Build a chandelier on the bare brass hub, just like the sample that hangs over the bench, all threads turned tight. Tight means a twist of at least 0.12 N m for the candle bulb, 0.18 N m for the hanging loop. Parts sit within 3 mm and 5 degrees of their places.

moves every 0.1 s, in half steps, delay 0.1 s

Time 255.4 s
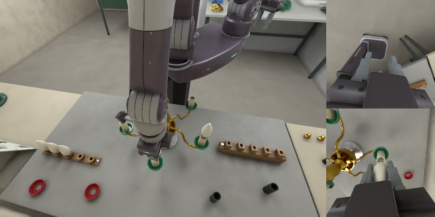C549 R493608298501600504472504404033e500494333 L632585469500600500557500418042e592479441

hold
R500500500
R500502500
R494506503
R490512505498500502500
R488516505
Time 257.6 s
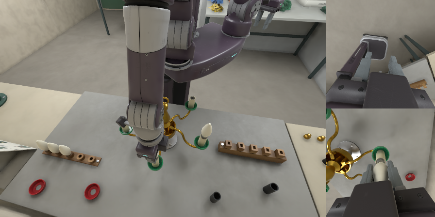C549 R490616299500600503471503404033e498498330 L632585469500600500557500418042e592479441

R502502500500586504500
R502502502500608504500
R502502502500618504500
R502504500500622504500
R502504500500622504500
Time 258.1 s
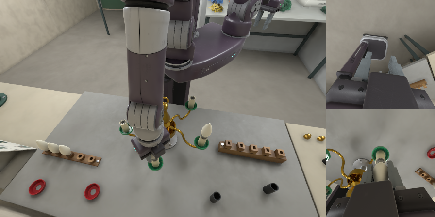C549 R490616299500600503412502452033e498499330 L632585469500600500557500418042e592479441

R502502502500622504500
R500502502500622504500
R500504500500622504500
R500504500500622504500
R502502500500622504500
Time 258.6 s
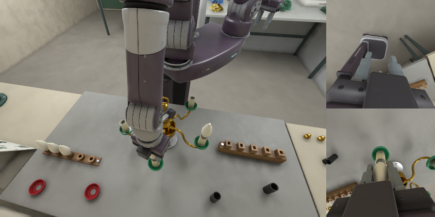C549 R490616299501600504418499557033e498499329 L632585469500600500557500418042e592479441

R502502500500622504500
R500502500500622504500
R500502500500620504500
R500502498500620504500
R500502498500622504500
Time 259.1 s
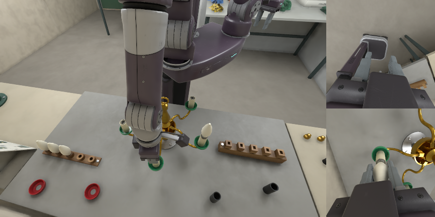C549 R490616299501600503513497599033e497499329 L632585469500600500557500418042e592479441

R500502498499622506500
R500502498499622506500
R500502498498616504500
R500502498498582502500
R500502498500546502500
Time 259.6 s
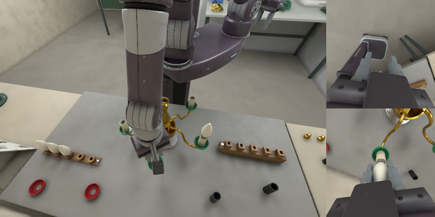C549 R490616299501600502594498535033e498499329 L632585469500600500557500418042e592479441

R500500498500526502500
R500500498500522500500
R500500498500522500500
R500502498500520500500
R500500498500512500500
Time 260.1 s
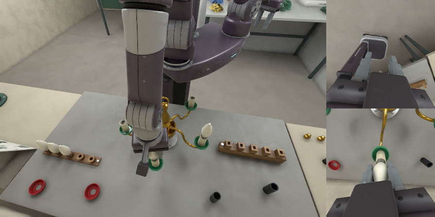C549 R490616299501600502600499505033e497499330 L632585469500600500557500418042e592479441

hold
hold
R502502498500500500513
hold
R500502500500500500500
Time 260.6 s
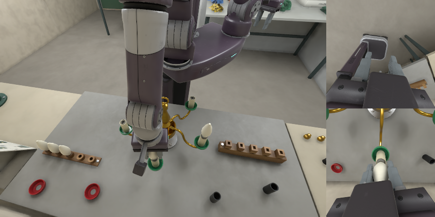C549 R490616299501600502600499500033e498499330 L632585469500600500557500418042e592479441

hold
R500500502500496500500
R502500500500474500500
R502500500502448500500
R502500502502418498500
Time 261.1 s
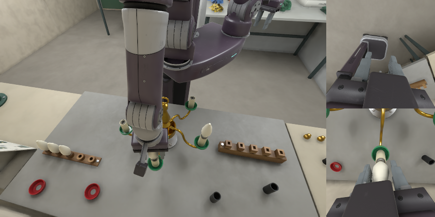C549 R490616299500600502600499506046e498499330 L632585469500600500557500418042e592479441

R502500502500398496500
R500502502500390496500
R500502502500386496500
R500502500500386496500
R500502500500386496500
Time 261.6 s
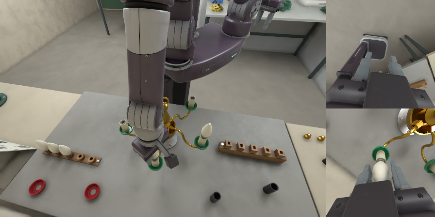C549 R490616299500600503567498575046e498499330 L632585469500600500557500418042e592479441

R500502500502386496500
R500502502502386496500
R500502500500386496500
R500502500499388494500
R500502502500388496500
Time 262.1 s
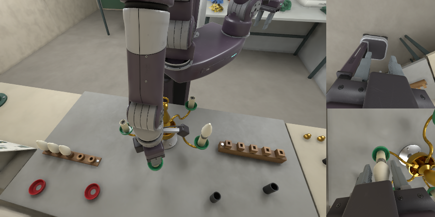C549 R490616299500600503460498592046e498499329 L632585469500600500557500418042e592479441

R500502502500386496500
R502502500500386496500
R502500500500386496500
R500500500500386496500
R500502502500384496500
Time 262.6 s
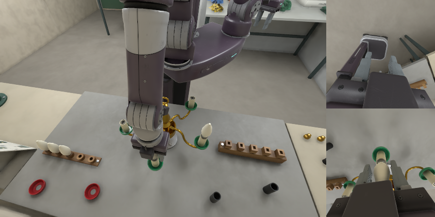C549 R490616299501600502401500514046e498499329 L632585469500600500557500418042e592479441

R500502502500386496500
R500502502500386498500
R500502500500386498500
R500502500500386496500
R500502500500386496500
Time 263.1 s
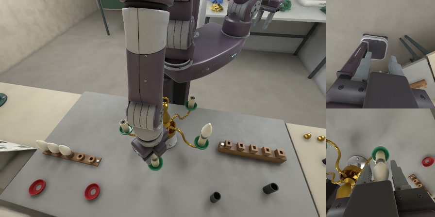C549 R490616299500600503430502429046e498499329 L632585469500600500557500418042e592479441

R500502500500386496500
R502502502500386496500
R500502502500386496500
R500500500500386496500
R500500500500390496500
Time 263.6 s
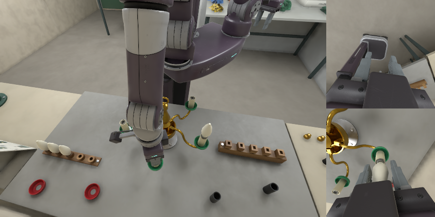C549 R490616299500600503535503406046e498499329 L632585469500600500557500418042e592479441

R500502500500406496500
R500502502500430498500
R500502502500462498500
R502502500500486500500
hold
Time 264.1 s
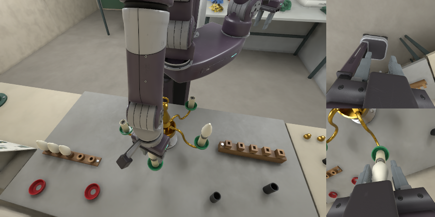C549 R490616299500600503588501453046e498499329 L632585469500600500557500418042e592479441

hold
R500502502498500500483
hold
R498500502
hold
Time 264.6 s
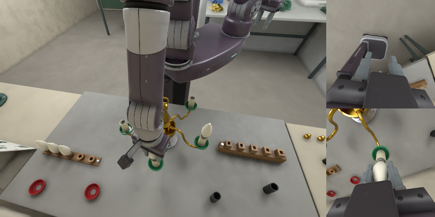C549 R490616299500600502589501454033e498499329 L632585469500600500557500418042e592479441

R500502502500506500500
R502502502502526500494
R502502502502552500500
R500502502500582502500
R500502502500602504500
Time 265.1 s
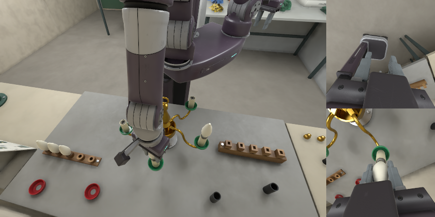C549 R490616299500600503579501439033e498499329 L632585468500600500557500418042e592479441

R500502502500612504500
R502502500500614504500
R502502500500614504500
R502502500500614504500
R500502500500616504500
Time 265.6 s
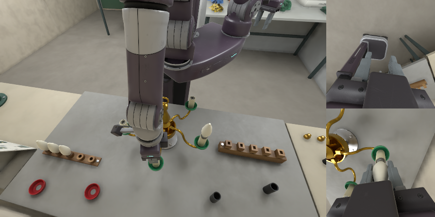C549 R490616299500600503503503400033e498499329 L632585469500600500557500418042e592479441

R500502500500616504500
R500502500500614504500
R500502498500614504500
R500502498500616504500
R502502498498616504500
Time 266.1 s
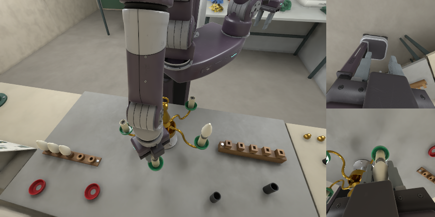C549 R490616299500600503411502455033e498499329 L632585469500600500557500418042e592479441

R502500498498614504500
R500500498498614504500e498492498 Le496498498
R500502498500614504500
R500502498500616504500
R500502498498616504500
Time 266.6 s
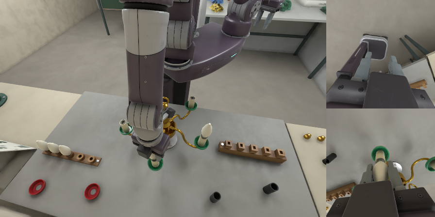C549 R490616300500600503416498554033e498499328 L632585469500600500557500418042e592479441

R500500498498614504500
R500500498498614504500
R500502498500614504500
R500502500500616504500
R500502500500614504500
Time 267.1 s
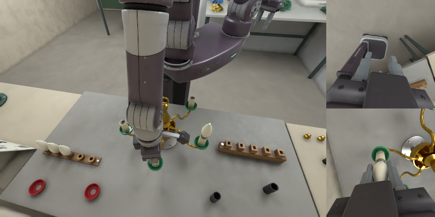C549 R490617299500600503504497600033e497499328 L632585469500600500557500418042e592479441

R500500500498614504500
R502502500500614504500
R502502500500614504500
R500502500500612504500
R500502502500596504500
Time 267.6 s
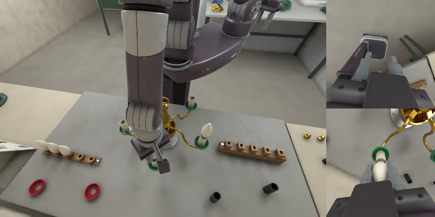C549 R490617299501600503588498548033e497499329 L632585469500600500557500418042e592479441

R500502502500572504500
R502502502500540502500
hold
hold
hold
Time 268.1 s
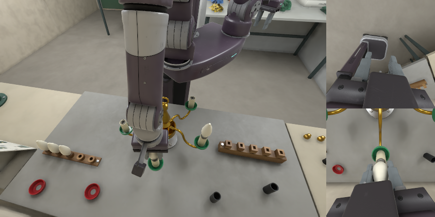C549 R490617299500600503600500496033e498499329 L632585469500600500557500418042e592479441

R500502502500500500513
hold
hold
hold
R500502500500486500500
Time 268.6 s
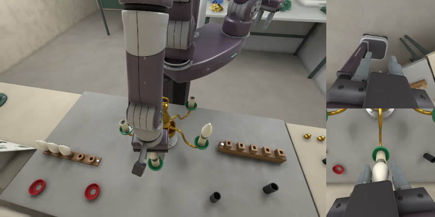C549 R490617299500600503600500496046e497499329 L632585469500600500557500418042e592479441

R500502500500460498500
R500502500500432498500
R500500500500406496500
R500500500500390496500
R500502502500384496500
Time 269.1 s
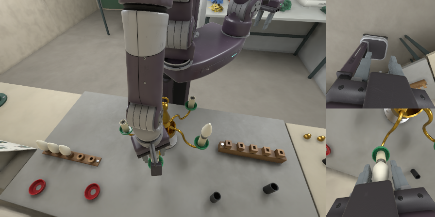C549 R490617299501600503587498549046e497499329 L632585469500600500557500418042e592479441

R502502502500382496500
R502502500500384496500
R500502500500384496500
R500502500500384496500
R500502502500384496500
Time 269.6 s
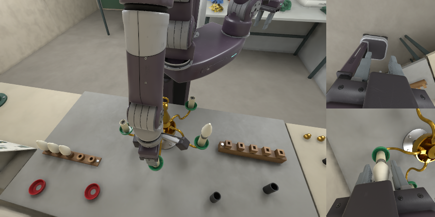C549 R490617299500600503500497600046e498499329 L632585469500600500557500418042e592479441

R500502502500384496500
R500502502502384496500
R500500500502384496500
R500502500500384496500
R500502500500384496500
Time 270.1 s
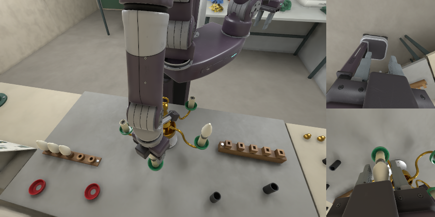C549 R490617299500600503413499550046e498499329 L632585469500600500557500418042e592479441

R500502500500394496500
R500500500500414496500
R500502500500444498500
R502502502500474500500
R502502502500494500482
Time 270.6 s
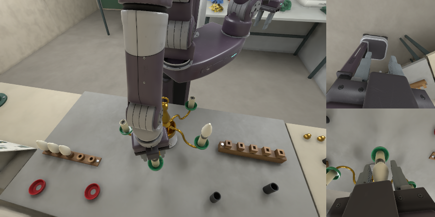C549 R490617299500600503402501478046e497499329 L632585469500600500557500418042e592479441

hold
hold
R500502500
R500502500500512500500
R500502500500532502494
